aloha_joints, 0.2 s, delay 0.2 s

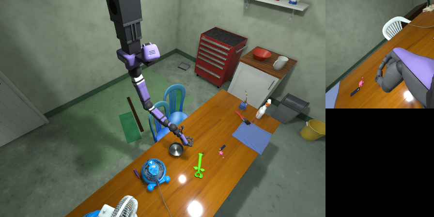R joints -4 13 73 -4 -18 82, 652 99 955, 62 69 -38, 70 -70 -14, 0, tips 18 40 104, 20 53 103, 6 34 78, -8 29 71, -17 31 63. Torso joints 409. Base. Camera 963 -572 2238, -48 44 -76, 68 73 0
[-0.065, 0.224, 1.266, -0.076, -0.312, 1.437, 0.00, 0.018, 0.040, 0.104, 0.020, 0.053, 0.103, 0.006, 0.034, 0.078, -0.008, 0.029, 0.071, -0.017, 0.031, 0.063, 0.409, 0.000, 0.000, 0.000]

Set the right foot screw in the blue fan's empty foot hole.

[-0.062, 0.223, 1.267, -0.079, -0.314, 1.435, 0.00, 0.018, 0.043, 0.102, 0.020, 0.051, 0.101, 0.006, 0.034, 0.078, -0.009, 0.029, 0.069, -0.016, 0.031, 0.064, 0.409, 0.000, -0.029, 0.000]
